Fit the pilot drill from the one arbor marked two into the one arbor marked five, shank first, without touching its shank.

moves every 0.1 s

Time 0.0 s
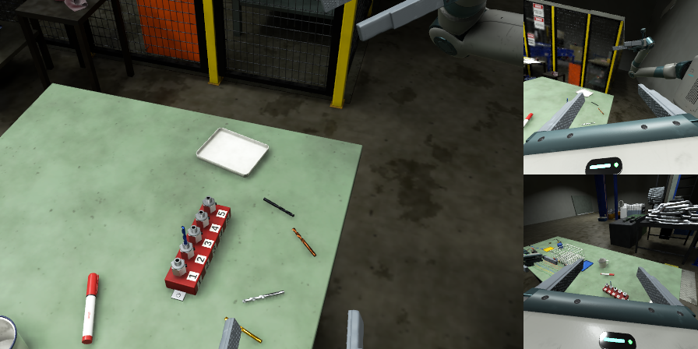C547 R527597419410529467473521594128e602643491 L508629316515507599593464488128e557681229

R501499500500500500492 L501499500
R496506497501500498500
R488516493502501494478
R477529488503502489500
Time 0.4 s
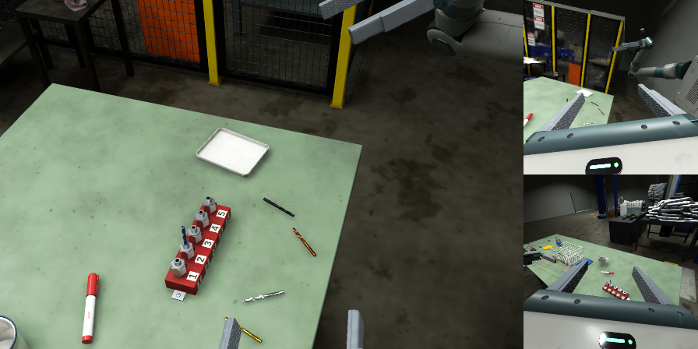C547 R524600417411533468474521594106e601643491 L508629316515507599593464488128e557681229

R466540482505503485487
R460546478506503483500
R457549476507503481486
R457549476507503481500 L502499500
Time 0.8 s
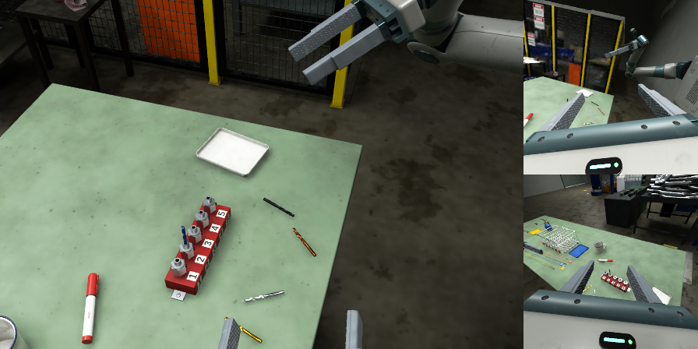C547 R511615410419552473481519596079e589642483 L508629316515507599593464488128e557681229

R457550476507503480487
R457550477507504481500
R457550477507504481486
R458550477507504481500
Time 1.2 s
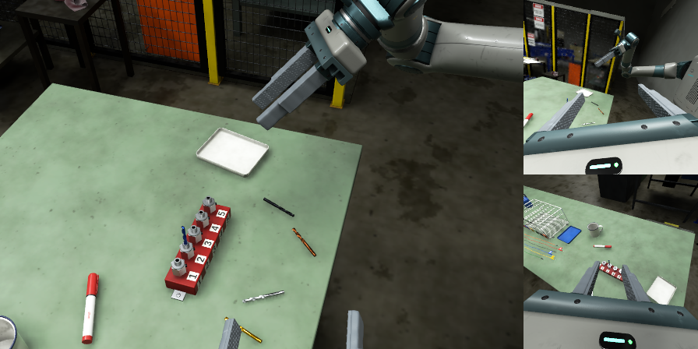C547 R496632402431570481488515598052e575641472 L508629316515507599593464488128e557681229

R459550477507503480486e465486465
R460551478506503480500e468482468
R460552480506504481496
R462553481506504481500
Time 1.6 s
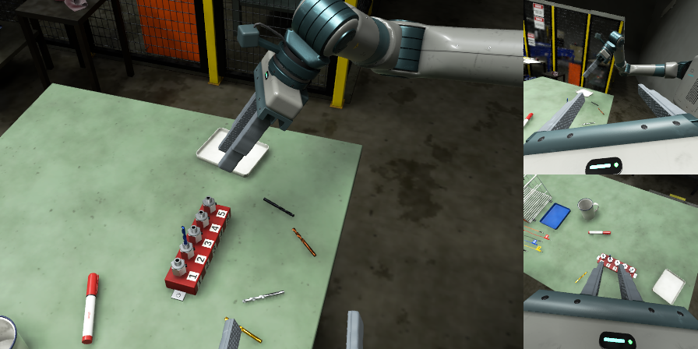C547 R484647396447584488494510599034e564636460 L508629316515507599593464488128e557681229

R464555483507504481500
R469553485506503483500
R475550489506503485500
R482542493505502488500
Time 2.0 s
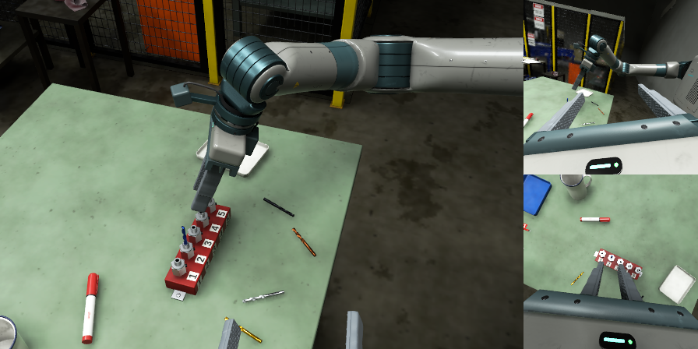C547 R472667390467594497499503600034e555634445 L508629316515507599593464488128e557681229

R489534497504502490500
R494522499
R498512500501501497500
hold
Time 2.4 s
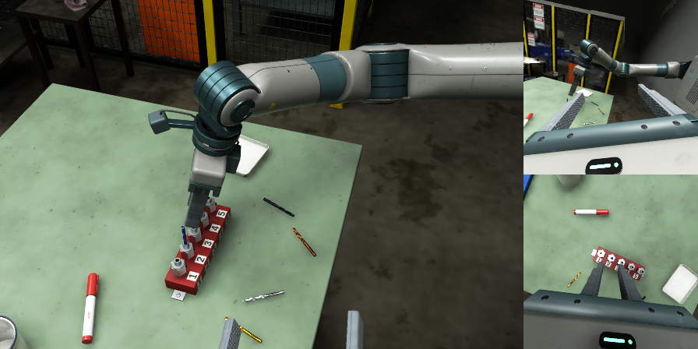C547 R469674389474597500501500600034e552634438 L508629316515507599593464488128e557681229

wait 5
R502498501
hold
hold
R502498501
hold
hold
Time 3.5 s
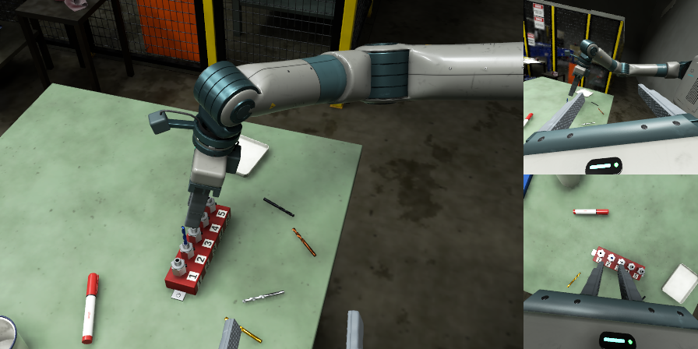C547 R469674389474597500501500600034e552634438 L508629316515507599593464488128e557681229

R498508501
R493518502500499500494
R490527503
R488529502500499500494
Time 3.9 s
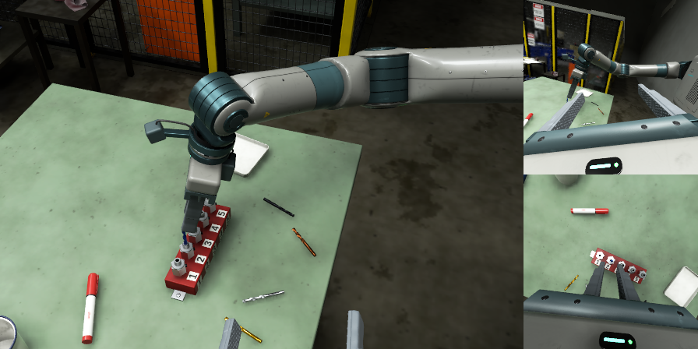C547 R467680390475597500500500600022e552635437 L508629316515507599593464488128e557681229

R490527502
R492522501500500501496
R494515501
R497509501
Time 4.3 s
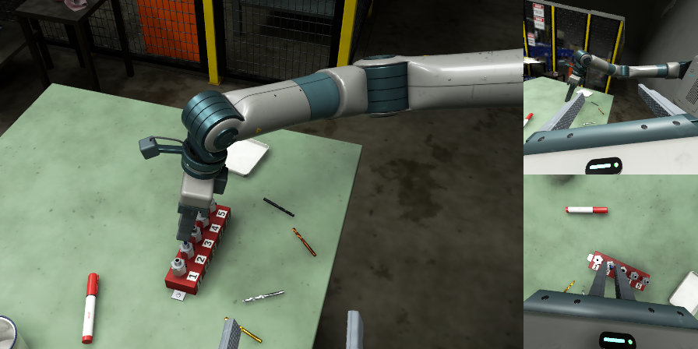C547 R464687390474597500500500600018e552638434 L508629316515507599593464488128e557681229

R498505501
hold
R501500500
R502499500500500500482
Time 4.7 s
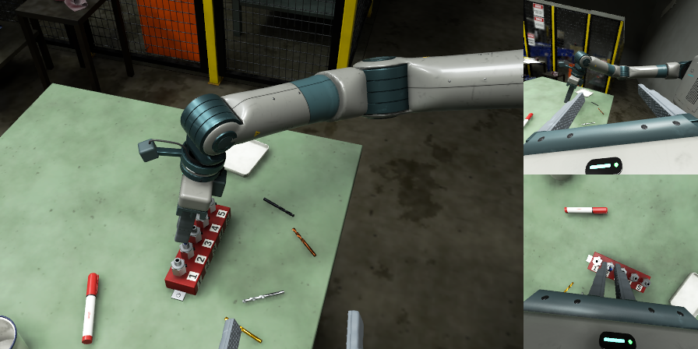C547 R463689390474597500500500600013e552639434 L508629316515507599593464488128e557681229

hold
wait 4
R502494500
R502489500
R502482500
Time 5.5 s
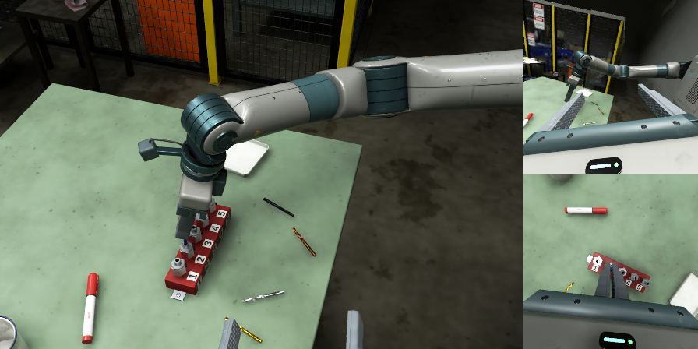C547 R463688390474597500500500600005e552638434 L508629316515507599593464488128e557681229

R502477500
R502474501
R502474502
R504477508e499492503
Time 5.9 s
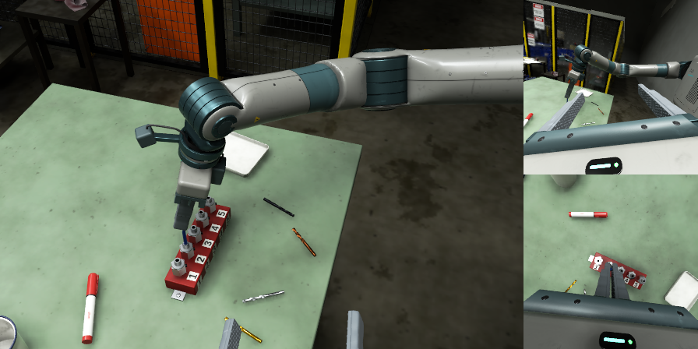C547 R463680390474597500500500600005e551634435 L508629316515507599593464488128e557681229

R506480518
R511486532
R515491544
R517496551
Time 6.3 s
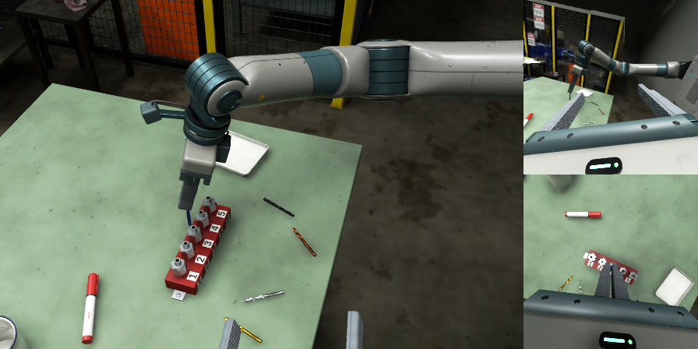C547 R465675398474596500500500600005e553633441 L508629316515507599593464488128e557681229

R518500553
R516505547
R513508538
R509509526
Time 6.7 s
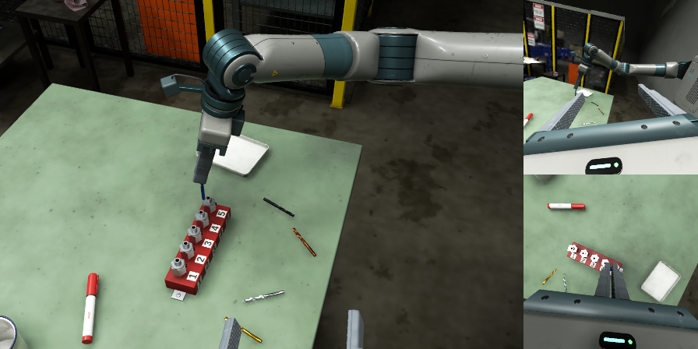C547 R470676414474597500500500600005e560635453 L508629316515507599593464488128e557681229

R506509516
hold
hold
hold
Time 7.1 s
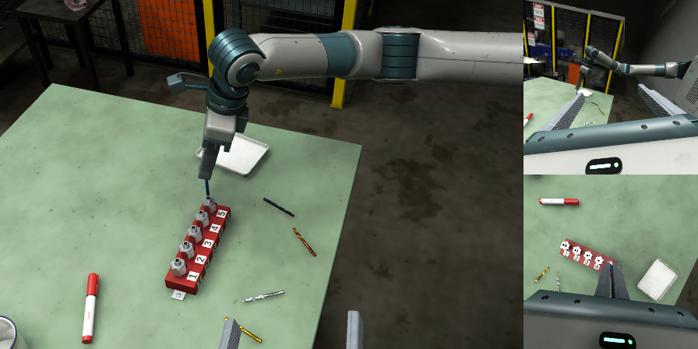C547 R471679418474597500500500600005e562636456 L508629316515507599593464488128e557681229

hold
R501502501
R501504501
R501505501
R501505500
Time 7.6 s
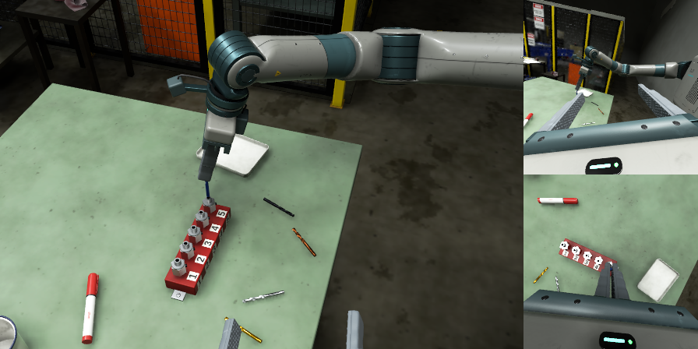C547 R471680418474597500500500600005e562637456 L508629316515507599593464488128e557681229

R502505500
R502504500
hold
R501501501
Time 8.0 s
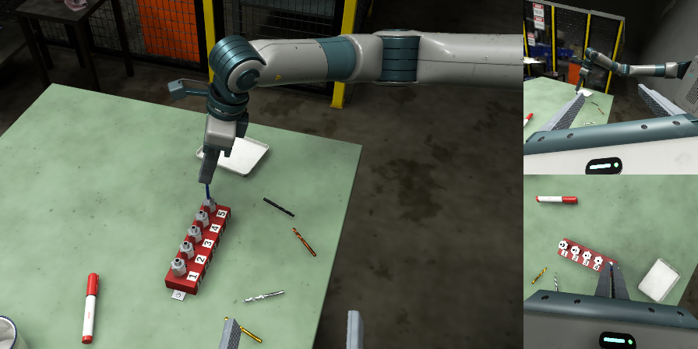C547 R471682418474597500500500600005e562638456 L508629316515507599593464488128e557681229

hold
hold
hold
R502503500
R502508500
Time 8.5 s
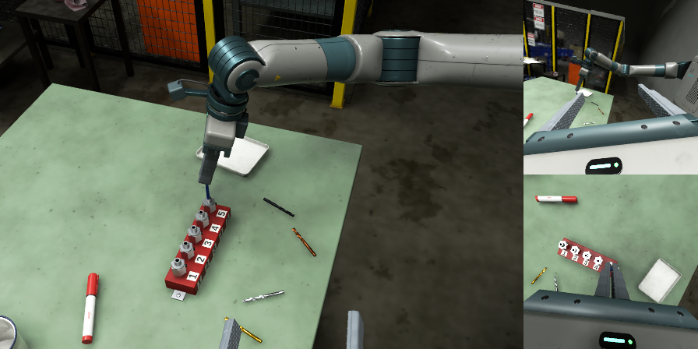C547 R471682418474597500500500600005e562638456 L508629316515507599593464488128e557681229

R502512500
R502513500
R501512501
R501510501
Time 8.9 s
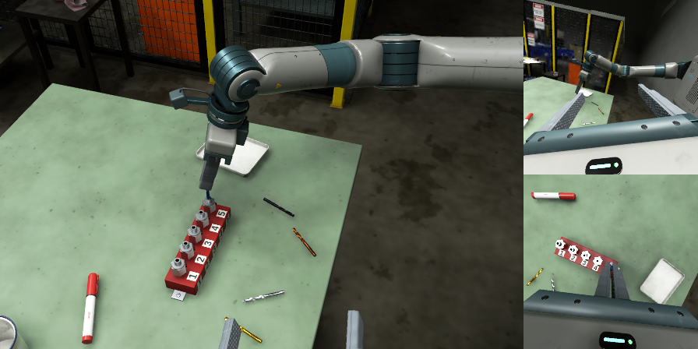C547 R471687418474597501500500600005e563640456 L508629316515507599593464488128e557681229

R501507501
R501505500
hold
hold
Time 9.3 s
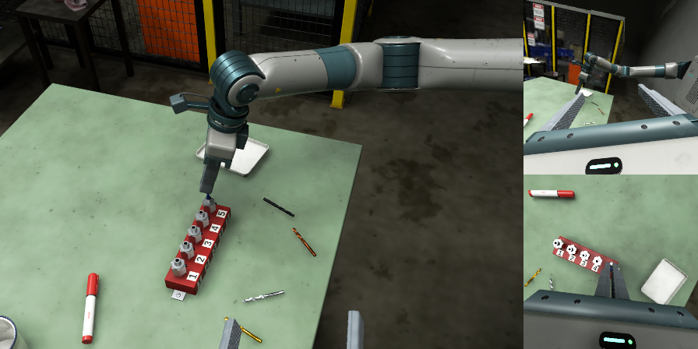C547 R471689418474597500500500600005e563641456 L508629316515507599593464488128e557681229

hold
R502501500500500500525
R502500500499500500529
hold
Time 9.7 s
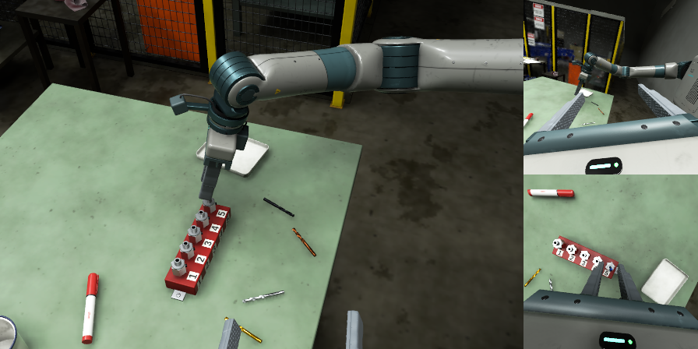C547 R471689418474597500500500600034e563642456 L508629316515507599593464488128e557681229

R502496501
R503490501
R504480501e498495499
R507465500
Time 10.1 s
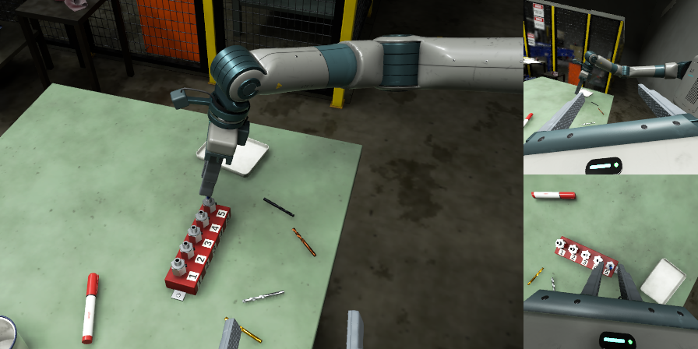C547 R472687418474597500500501600034e563641456 L508629316515507599593464488128e557681229

R509452500
R511444500
R512442501
R511449501e495467507
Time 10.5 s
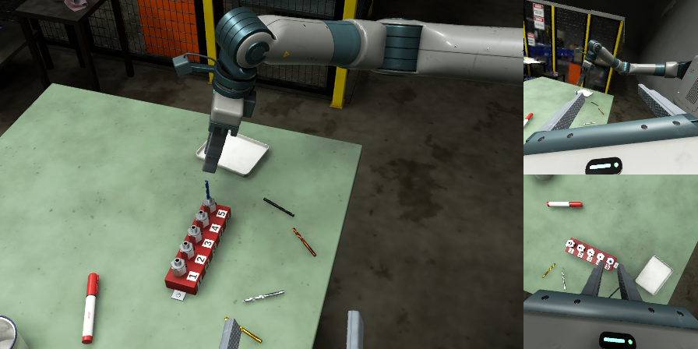C547 R475668418474597500500500600034e562634458 L508629316515507599593464488128e557681229

R509460501e496468507
R506475501e497475505
R504487500e498486502
R502494500500500500500e498495499
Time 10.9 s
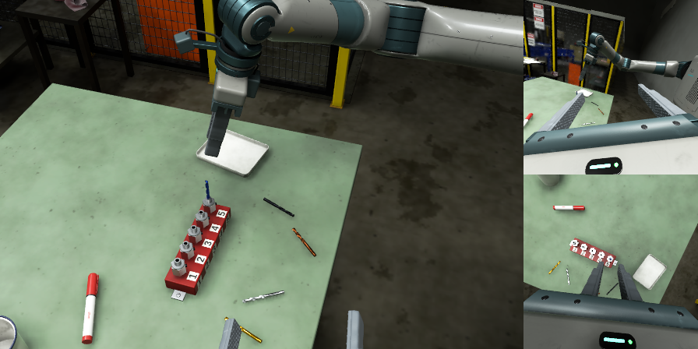C547 R476660418474597500500500600034e561625460 L508629316515507599593464488128e557681229

hold
hold
hold
hold
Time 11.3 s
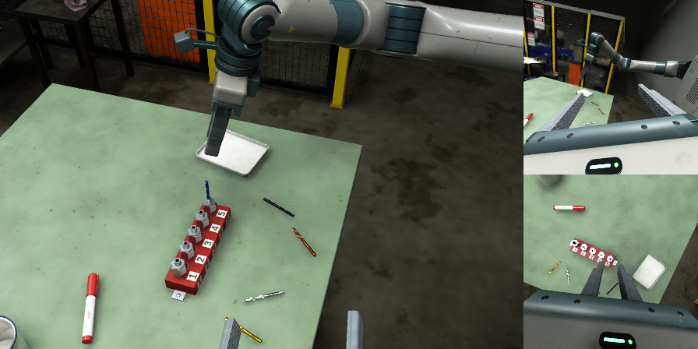C547 R476660418474597500500500600034e561625460 L508629316515507599593464488128e557681229

hold
hold
hold
hold
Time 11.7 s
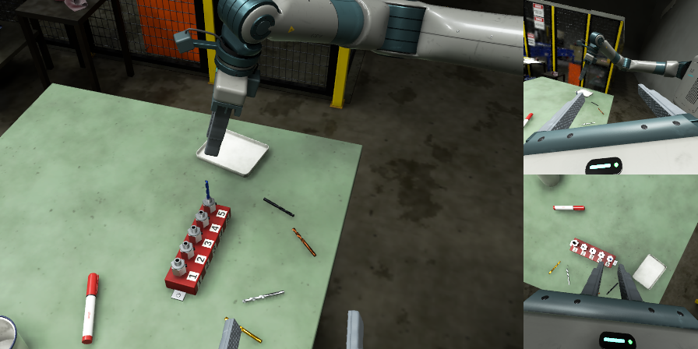C547 R476660418474597500500500600034e561625460 L508629316515507599593464488128e557681229

done
